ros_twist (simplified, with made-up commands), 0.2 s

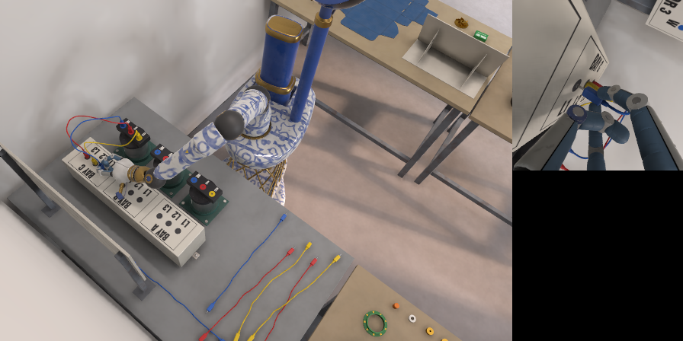R 547 -396 179, 4 -93 -37, -6 -37 93, 20, tips 0 28 102, 12 1 146, -13 3 145. Base. Camera 1003 319 1488, -47 -13 -87, -42 91 8

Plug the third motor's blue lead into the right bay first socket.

twist: {linear: {x: 0.001, y: 0.000, z: -0.020}, angular: {x: 0.00, y: 0.00, z: 0.00}}
gripper: {position: 0.005}
thumb: {thumb_x: 0.000, thumb_y: 0.000, thumb_z: 0.000}
index: {index_x: 0.000, index_y: 0.000, index_z: 0.000}
middle: {middle_x: 0.000, middle_y: 0.000, middle_z: 0.000}
cmd_vel: {linear: {x: 0.000, y: 0.000}, angular: {z: 0.00}}
